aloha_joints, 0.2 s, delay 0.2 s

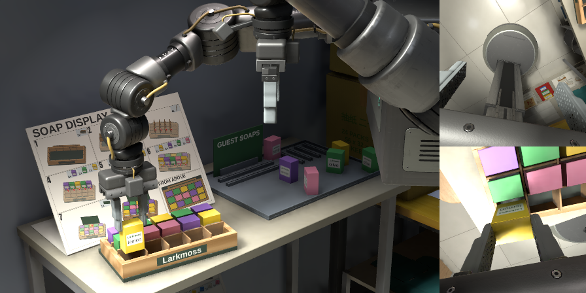R joints 87 0 -114 57 -68 10 23, 611 -82 122, 1 -1 -100, -82 -58 0, 43. L joints 128 9 -86 132 -69 33 -139, 313 51 428, 0 0 -100, 0 -100 0, 110. Torso joints 884. Base. Camera 259 1253 821, 11 -92 -36, -99 -11 -2
[2.228, 0.159, -1.505, 2.308, -1.209, 0.579, -2.431, 1.00, 1.517, 0.006, -1.988, 0.987, -1.188, 0.169, 0.410, 0.39, 0.884, 0.000, 0.000, 0.000]

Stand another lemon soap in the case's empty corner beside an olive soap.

[2.229, 0.158, -1.505, 2.309, -1.209, 0.579, -2.429, 1.00, 1.443, -0.021, -2.021, 0.900, -1.133, 0.155, 0.371, 0.35, 0.885, 0.000, 0.000, 0.000]
